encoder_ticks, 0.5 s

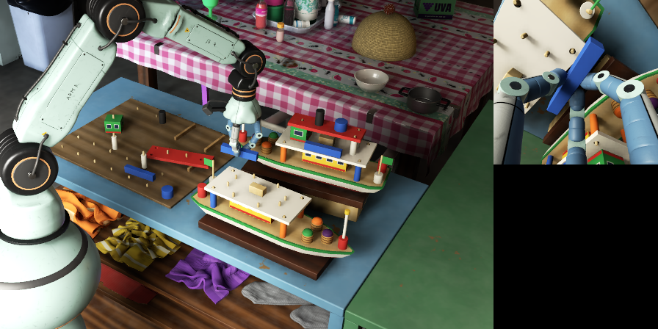R joints 29 29 91 2 59 -42, 452 -256 198, -5 1 -100, 98 20 -5, 15, tips 0 -19 147, 10 8 145, -11 8 145. Torso joints 310. Base. Camera -726 -1010 1124, 70 43 -57, 54 -84 3
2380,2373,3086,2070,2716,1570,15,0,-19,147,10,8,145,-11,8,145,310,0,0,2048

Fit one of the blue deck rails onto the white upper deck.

2464,2453,2983,2063,2742,1608,0,0,-12,144,8,3,143,-9,4,143,310,0,0,2048
